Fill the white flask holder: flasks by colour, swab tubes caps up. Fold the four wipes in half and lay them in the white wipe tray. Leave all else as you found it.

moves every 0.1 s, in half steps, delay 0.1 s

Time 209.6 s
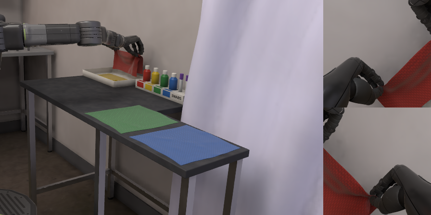C516 R476573738550575544541435564000t515536624i522549625m504550625r487547622l473549609e434540622 L445573773549576543430564467000t515459623i522447626m504445624r487452622l472451609e324559746

L503500503
R500498500
R498498499
hold
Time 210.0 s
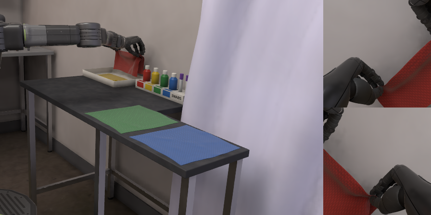C516 R477573739550574544541435564000t515536624i522549625m504550625r487547622l473549609e434541623 L446573774550574544431565468000t515459623i522447626m504445624r487452622l472451609e326560745

hold
hold
hold
hold
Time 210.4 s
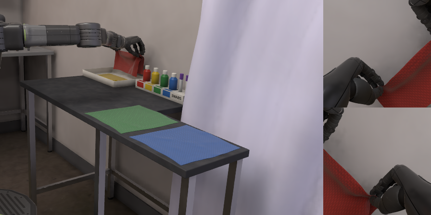C516 R477573739550574544541434563000t515536624i522549625m504550625r487547622l473549609e434541623 L446573774550574544431565468000t515459623i522447626m504445624r487452622l472451609e326560745

hold
R498500499 L498500499
R497504497 L498504499e502498499
R497512497 L498510499e500502500
